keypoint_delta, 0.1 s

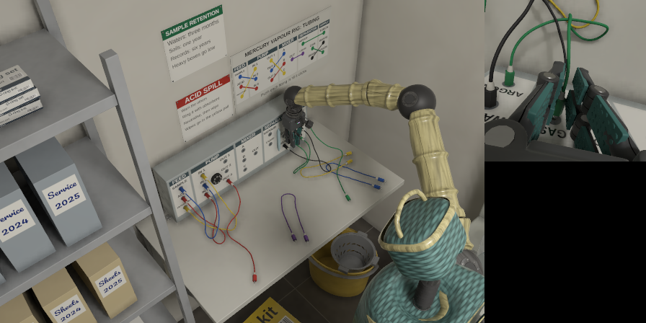R 109 1412 1518, -3 100 4, -78 0 -62, 13. Base. Camera 1539, -5 71 71, 100 7 0

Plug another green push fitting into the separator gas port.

R496501504485499498505499514 B500500500
